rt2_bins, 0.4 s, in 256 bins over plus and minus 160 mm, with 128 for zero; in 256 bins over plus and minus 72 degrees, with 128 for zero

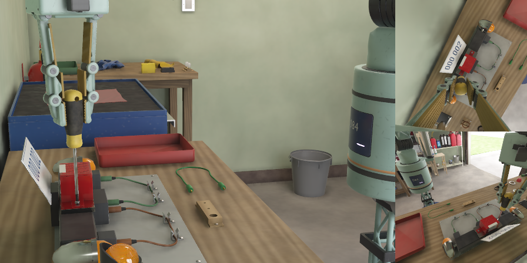R 907 409 236, 0 0 -100, -94 -35 0, 32. Camera 909 1420 434, -21 -95 -23, -98 22 0

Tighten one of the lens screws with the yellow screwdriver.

0 127 128 128 128 128 66 255
